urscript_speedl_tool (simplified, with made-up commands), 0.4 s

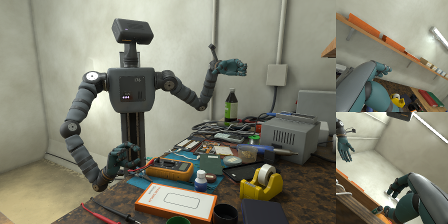R -121 332 759, 86 -25 -44, -14 -95 27, 25, tips 15 27 124, 24 67 125, 6 67 125, -10 40 66, -22 39 59. L 249 26 923, -39 24 -89, -87 23 44, 96, tips 15 12 123, 21 -106 124, 4 -106 125, -13 -107 122, -28 -104 102. Camera 342, 0 22 98, 100 1 0

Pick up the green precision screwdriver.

right: speedl(in_tool([0.003, -0.035, 0.074, 0.00, -0.02, -0.01]), a=5)
right: rq_move(187)
right: set_thumb([0.000, 0.000, 0.000])
right: set_index([0.000, 0.000, 0.000])
right: set_middle([0.000, 0.000, 0.000])
right: set_ring([0.000, 0.000, 0.000])
right: set_little([0.000, 0.000, 0.000])
left: speedl(in_tool([0.000, 0.000, 0.000, 0.00, 0.00, 0.00]), a=5)
left: rq_move(0)
left: set_thumb([0.000, 0.000, 0.000])
left: set_index([0.000, 0.000, 0.000])
left: set_middle([0.000, 0.000, 0.000])
left: set_ring([0.000, 0.000, 0.000])
left: set_little([0.000, 0.000, 0.000])
